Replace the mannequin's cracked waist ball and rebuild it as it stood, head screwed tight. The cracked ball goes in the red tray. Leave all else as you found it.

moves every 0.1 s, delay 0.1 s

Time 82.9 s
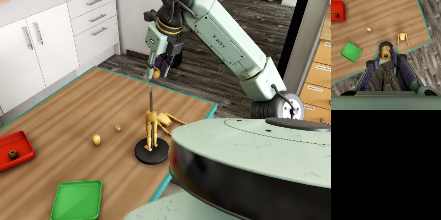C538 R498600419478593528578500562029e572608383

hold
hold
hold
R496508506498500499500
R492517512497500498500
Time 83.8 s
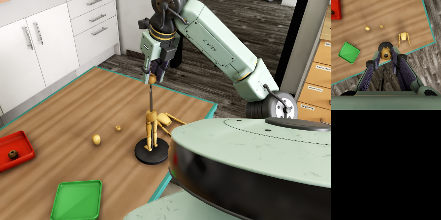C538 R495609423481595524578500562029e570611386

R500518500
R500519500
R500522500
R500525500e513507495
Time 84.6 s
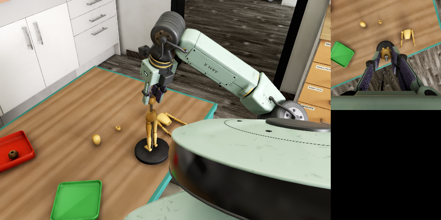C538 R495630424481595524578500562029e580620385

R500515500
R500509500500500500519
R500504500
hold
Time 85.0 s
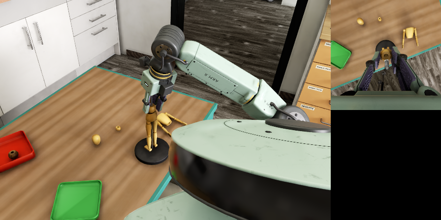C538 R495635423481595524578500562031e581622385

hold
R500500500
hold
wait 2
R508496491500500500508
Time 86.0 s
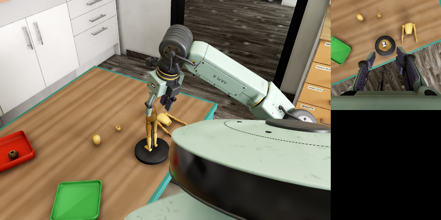C538 R503632419483596523578500562062e586620380

R535498534493497493532
R526510541492497491500
R513523544491496491500
R499533541492496492500
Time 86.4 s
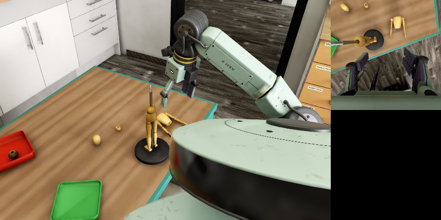C538 R515633434492599511575499566097e582619383

R490539538493497492500e472501520
R485542535494497493500e470501520
R483541533495497494500
R482542533495497494500
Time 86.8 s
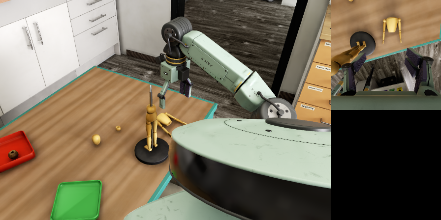C538 R511649450502600499572499570098e569621393

R481543534495497494500
R483539531495497495500
R486533525496498495500e463511515
R489524518498499496500e471502508
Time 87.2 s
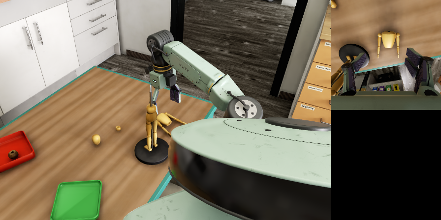C538 R505666463510599490569501573098e552628402

R492515512499499498500
R496507506
R498503502
hold
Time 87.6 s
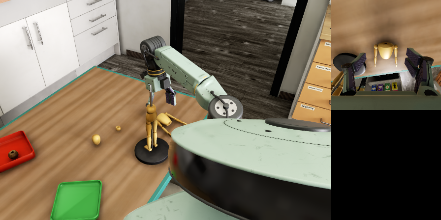C538 R502672468513598488568500574098e547629403

hold
hold
R501510499500500500494
R502519498
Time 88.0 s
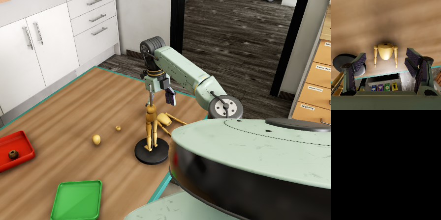C538 R502672468513599488568500574098e548629403

R503522497
R502520497
R502515498
R501510500
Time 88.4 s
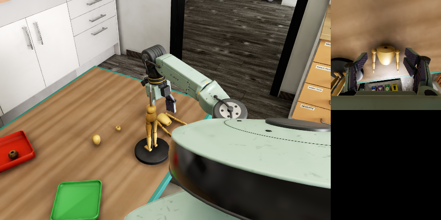C538 R503680466513598488568500574092e551632404

hold
hold
R500500499500500500476
hold
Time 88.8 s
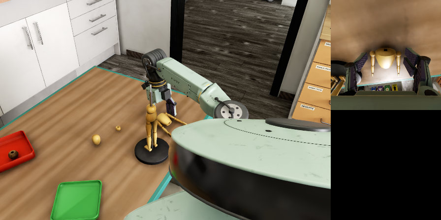C538 R503683466513598488568500574092e552634404

R500500500
hold
hold
hold
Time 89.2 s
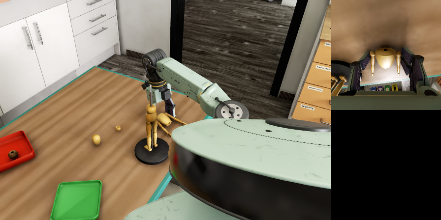C538 R503683466513598488568500574078e552634404

hold
hold
hold
hold
R499487500
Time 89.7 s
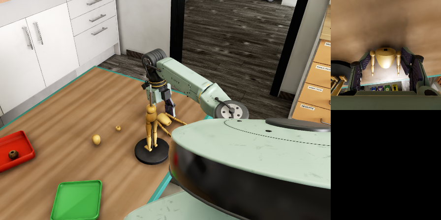C538 R503683466513598488568500574077e552634404

R498472500502500501500
R493461498506500505500
R489459496509500509500
R485462494512500512500
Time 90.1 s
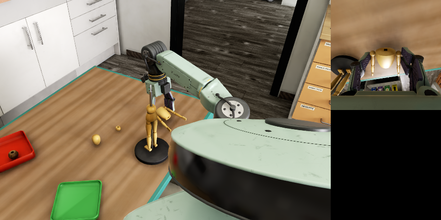C538 R501671466508600494568499574077e554626401

R484468494513500513500
R483472495513499514500
R483472495512499514500
R483472494513500514500
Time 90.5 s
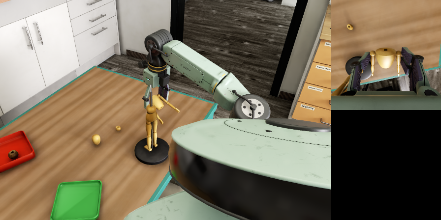C538 R495658464491599511568498574077e563623397

R483472494513500514500
R484472495513500513500
R484472495513500513500
R484472495513500513500
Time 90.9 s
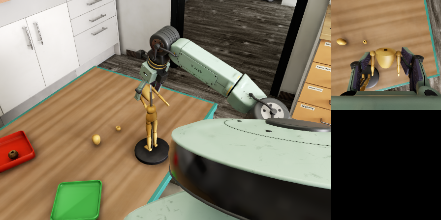C538 R488646461472591530568497573077e572622391

R484472495513499513500
R483471494513499514500
R484472494513500514500
R486472493513500513500
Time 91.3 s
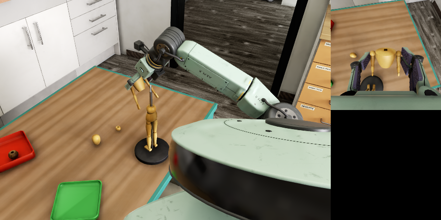C538 R479632458453574548569496573077e581623387

R487472491513499513500
R488470489513499514500
R490470487513500514500
R494470484513500514500e514512493
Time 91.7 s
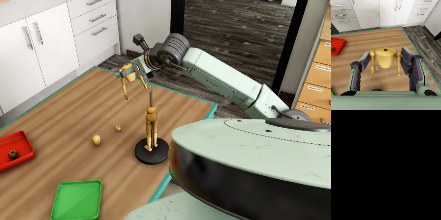C538 R475621455442556559569495572077e585625384

R499469479513499514500
R509471472511498512500
R518473465508498511500
R527481463504498507500
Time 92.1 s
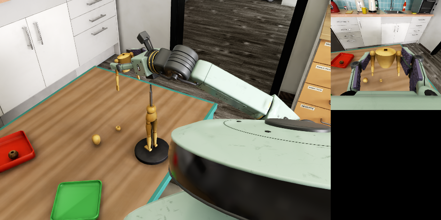C538 R476606443432529567569496572077e595632377

R533490463500498503500
R535497467498498500500
R532501473496498499500
R523503481496499498500
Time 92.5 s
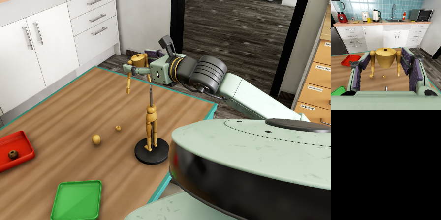C538 R490602428429525566568499574077e606639366

R514503489497499498500
R506502495
R502501499499500499500
hold
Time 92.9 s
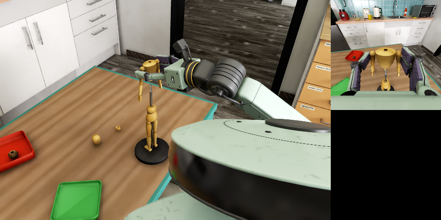C538 R495603424429528564567500574077e608640364

hold
hold
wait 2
R500507500
R501514500
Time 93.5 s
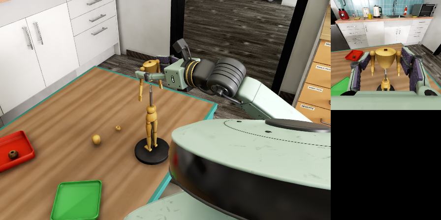C538 R495603424429529564567500574077e608640363

R501513500
R501507500
R500504500
R500504500
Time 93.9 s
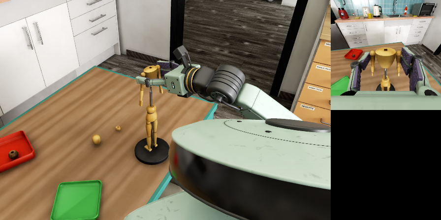C538 R495608424429529564567500574077e609643363

hold
hold
hold
R500507500
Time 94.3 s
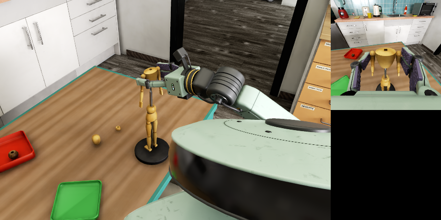C538 R495609424429529564567500574077e609644363

R500514500
R500517500
R500518500
R500522500
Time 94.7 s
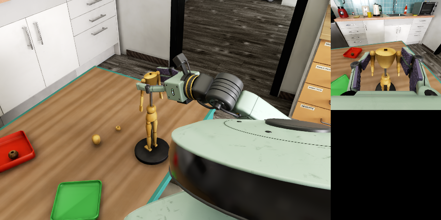C538 R495613424429529564567500574077e610647362

R500524500
R500522500
R500518500
R500514500
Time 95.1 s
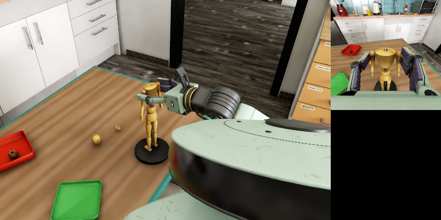C538 R495624424429528564567500574077e611655360

R500509500500500500519
hold
hold
hold
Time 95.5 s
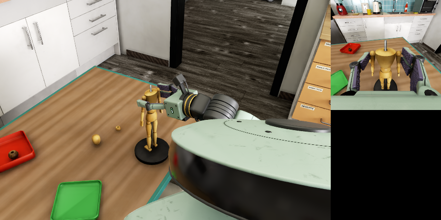C538 R495627424429528564567500574083e612657360

R500500500
hold
hold
hold
R508497493
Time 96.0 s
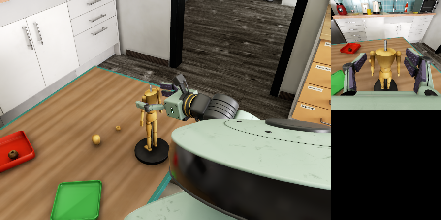C538 R495627424429528564567500574096e612657360

R517494486
R527494483498500498500
R534496485496500495500
R541501491493500492500
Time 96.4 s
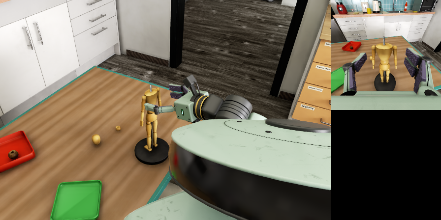C538 R506625418430532564567500574096e616659350

R544506497490500489500
R540507500490500489500
R533506501491500490500
R524504501494500493500
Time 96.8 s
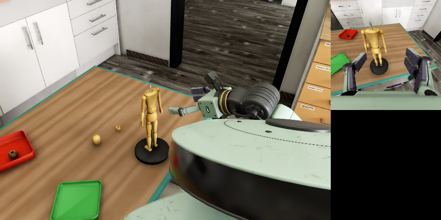C538 R523627417436550558567500574096e618657344

R514503501496500496500
R507502501498500498500
hold
hold
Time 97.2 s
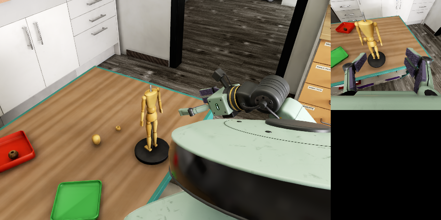C538 R526628417438554556567500574096e618656343

hold
B501499501
B503496503
R500500500 B506492506
B508487509
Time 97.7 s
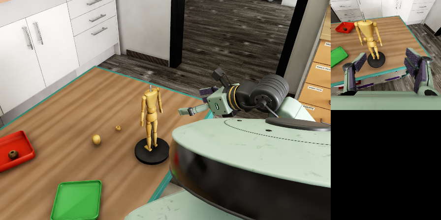C538 R526628418437555556567500575096e619656345

B511483513
B514480516
B517476519
B520473521
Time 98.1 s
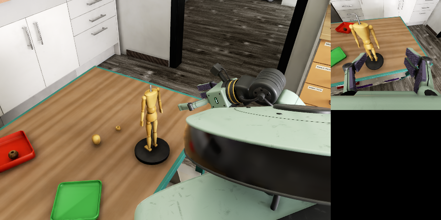C538 R525628425435555553563500578096e621656357

B522469524
B525466527
B526464529
B528462530
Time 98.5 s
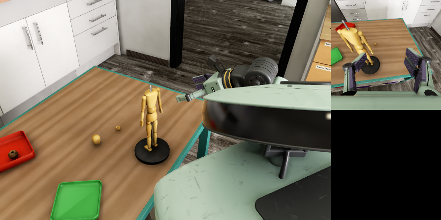C538 R523628438431555548557500582096e624656376

B529460531
B530458532
B531457534
B532457534
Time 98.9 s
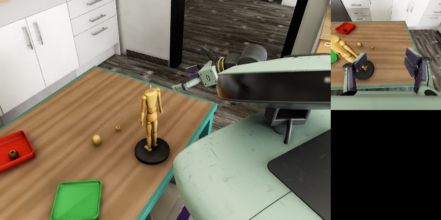C538 R519628451427555542550500587096e625656395

B532457534
B531458533
B531458534
B530458533
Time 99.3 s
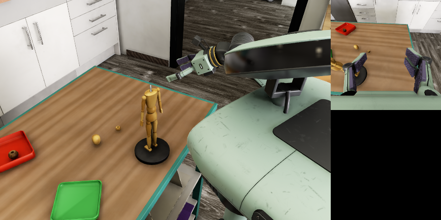C538 R513628466423555534540500591096e624656421

B529460531
B528461530
B526464529
B524466527
